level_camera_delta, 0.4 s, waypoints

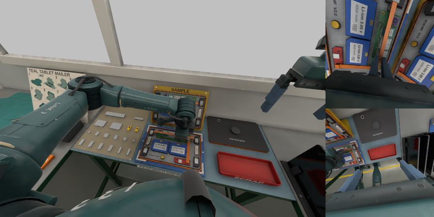R 324 208 214, 0 100 0, 98 0 -21, 110. L 81 469 318, 4 98 20, 20 -21 96, 9. Base. Head 12 43. Camera 1266, 0 69 73, 100 0 0

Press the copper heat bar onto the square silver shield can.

R500500500 L499505499500501500497
